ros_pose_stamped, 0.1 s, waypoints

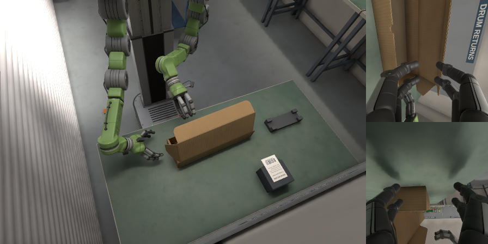R 596 -208 908, -1 73 -68, -100 -1 1, 110, tips 19 -63 147, 18 63 147, -18 63 147, -18 -62 147. L 566 -24 1056, 91 12 -41, 40 5 91, 32, tips 19 25 146, 18 -23 147, -18 -22 146, -18 24 147. Base. Camera 1030 -274 1936, -43 21 -88, 36 93 4
right_pose: {position: {x: 0.5959, y: -0.2081, z: 0.9077}, orientation: {x: -0.650, y: 0.647, z: 0.284, w: 0.278}}
right_gripper: {position: 0.1098}
right_thumb: {thumb_x: 0.0187, thumb_y: -0.0627, thumb_z: 0.1467}
right_index: {index_x: 0.0184, index_y: 0.0630, index_z: 0.1467}
right_middle: {middle_x: -0.0184, middle_y: 0.0630, middle_z: 0.1466}
right_ring: {ring_x: -0.0184, ring_y: -0.0625, ring_z: 0.1466}
left_pose: {position: {x: 0.5665, y: -0.0243, z: 1.0565}, orientation: {x: 0.555, y: 0.629, z: 0.409, w: 0.359}}
left_gripper: {position: 0.0323}
left_thumb: {thumb_x: 0.0185, thumb_y: 0.0253, thumb_z: 0.1461}
left_index: {index_x: 0.0184, index_y: -0.0231, index_z: 0.1467}
left_middle: {middle_x: -0.0184, middle_y: -0.0223, middle_z: 0.1462}
left_ring: {ring_x: -0.0184, ring_y: 0.0242, ring_z: 0.1468}
base: {forward: 0.0000, left: 0.0000, turn_left: 0.000}

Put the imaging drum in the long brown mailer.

right_pose: {position: {x: 0.5965, y: -0.2079, z: 0.9071}, orientation: {x: -0.650, y: 0.647, z: 0.284, w: 0.278}}
right_gripper: {position: 0.1102}
right_thumb: {thumb_x: 0.0187, thumb_y: -0.0631, thumb_z: 0.1471}
right_index: {index_x: 0.0184, index_y: 0.0634, index_z: 0.1463}
right_middle: {middle_x: -0.0184, middle_y: 0.0634, middle_z: 0.1462}
right_ring: {ring_x: -0.0184, ring_y: -0.0629, ring_z: 0.1465}
left_pose: {position: {x: 0.5609, y: -0.0255, z: 1.0688}, orientation: {x: 0.583, y: 0.658, z: 0.358, w: 0.313}}
left_gripper: {position: 0.0371}
left_thumb: {thumb_x: 0.0185, thumb_y: 0.0265, thumb_z: 0.1460}
left_index: {index_x: 0.0184, index_y: -0.0260, index_z: 0.1471}
left_middle: {middle_x: -0.0184, middle_y: -0.0266, middle_z: 0.1464}
left_ring: {ring_x: -0.0184, ring_y: 0.0270, ring_z: 0.1471}
base: {forward: 0.0000, left: 0.0002, turn_left: 0.001}
